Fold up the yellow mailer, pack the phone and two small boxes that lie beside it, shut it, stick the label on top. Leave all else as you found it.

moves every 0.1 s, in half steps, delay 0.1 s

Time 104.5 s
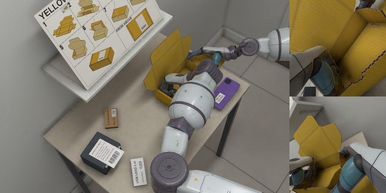C558 R536827485438534430425500566119t523486651i530637649m507637651e702798494 L504829448470589464577501437000t530446600i526441653m508445593e501767344

Li499497500
hold
hold
hold
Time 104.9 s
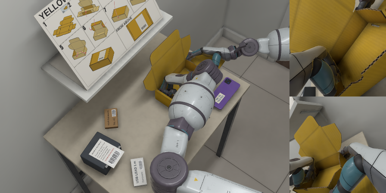C558 R536827485437534430425499566119t522486651i530637649m506637651e702797495 L504829448470589465577501437000t530446600i526440654m508445593e501767344

Li499497500
hold
L497492499501500497500
L497480497504500494500
L496472493511498490500
R501502502 L493472492518498486500i499496501m500500501
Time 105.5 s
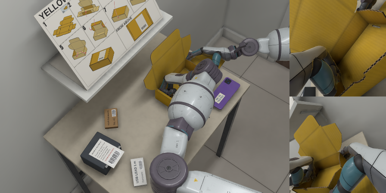C558 R536827485438534430425499566119t522486651i530637649m506637652e702797495 L504827448472589466577500436000t530446600i526440654m508446592e501767343

L491478490525500479500
L488486489528498476500i499496501m501500501
Rt496521503i500489504 L484494484530498475500e481522424
L482498483529496478500
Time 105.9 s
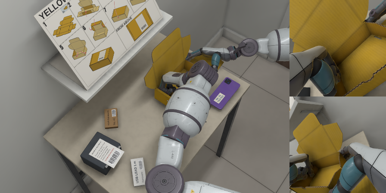C558 R535827484438534429425499566119t524486651i530637649m507637652e701798495 L505824448483596479577500436000t530446600i526439654m508446593e498769334

L489500487522498482500i499496500
hold
hold
Li499495501
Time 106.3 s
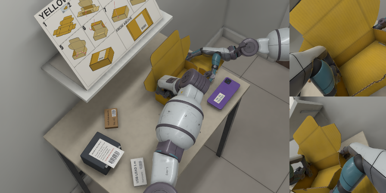C558 R535827484438534429425500566119t522486651i531638649m506637652e702797494 L503823446494600492577500437000t530446600i526439654m509446593e495773323

hold
L497502499
L497508499
L497514499t499499500i499494501
L497518499
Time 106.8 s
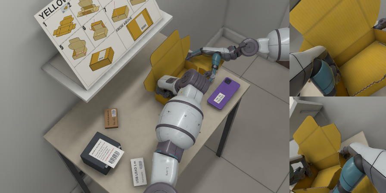C558 R536827485438534429425500566119t522486651i531638649m506637652e702797495 L503824447494600493577500437000t530446600i526439654m509446593e495773323

L497518497t500499500
L497522497m499500500
L497526497i499494501
L497528497
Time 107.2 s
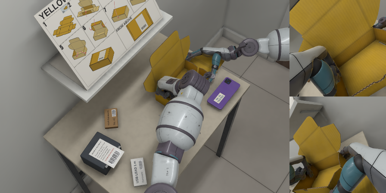C558 R536827485438534429425500566119t522487651i531638649m506637652e702797495 L503825447494600493578500437000t530446600i526439654m509446592e495774323

L497530499i498493501
L499532498
L499532496i498492501
Rt498521504i499489504
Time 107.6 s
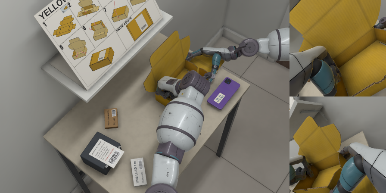C558 R536827484438534430425500566119t522487651i530638649m506637651e702797495 L503825447493600494578502438000t530446600i526440654m508445592e495774323

Li498492502m500501502
Li498491502
hold
Rt499520504i499490504m500491501
Rt498513503i499492503m500494500 L499534496
Rt498509502i499493503m500497500 Lt499499499
Rt499506501i500494502m500498500
Rt499504501m500498500
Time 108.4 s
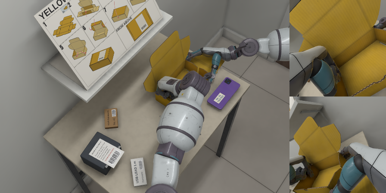C558 R536827484438534429425500566119t522486651i530639649m506638651e702797495 L503825447493600494578502437000t530445600i526439654m509446592e495775323

Rt499502501i500495502m500499500 Lt499498499m500501502
Rt499502501
Rt500502501 Li498491502m500501503
Rt500502500
Rt500501500
Lm499501503
Rm500500499 Li498491502
